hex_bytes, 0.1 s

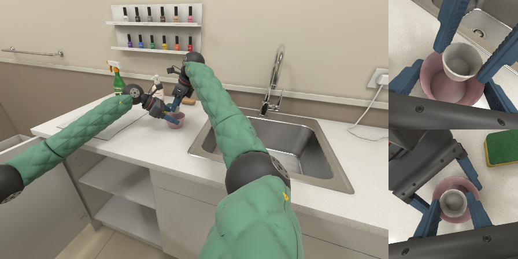R -81 317 724, -38 92 11, 28 0 96, 43. L -83 371 725, 81 57 15, 18 0 -98, 92. Camera 1328, 1 52 86, 100 -2 0

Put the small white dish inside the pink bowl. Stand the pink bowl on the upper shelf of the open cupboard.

7D3800898800800800A8980080080080080080037D
